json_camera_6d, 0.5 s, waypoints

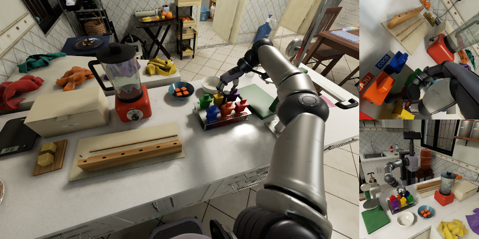R 204 -119 633, 2 64 77, -99 11 -6, 27, tips 13 15 105, 20 55 105, 5 54 106, -8 34 55. Base. Head -16 50. Camera 564, 0 -64 -77
{"arm": {"position": [0.204, -0.119, 0.633], "rotation": [0.122, 0.763, -0.635, -0.992, 0.107, -0.061], "gripper": 0.027, "thumb": [0.013, 0.015, 0.105], "index": [0.020, 0.055, 0.105], "middle": [0.005, 0.054, 0.106], "ring": [-0.008, 0.034, 0.055]}, "base": [0.000, 0.000, 0.000], "head": [-0.283, 0.880]}

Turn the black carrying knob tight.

{"arm": {"position": [0.205, -0.120, 0.634], "rotation": [-0.257, 0.747, -0.614, -0.966, -0.185, 0.179], "gripper": 0.010, "thumb": [0.013, 0.028, 0.102], "index": [0.019, 0.048, 0.103], "middle": [0.005, 0.049, 0.103], "ring": [-0.008, 0.034, 0.051]}, "base": [0.000, 0.000, 0.000], "head": [-0.282, 0.879]}
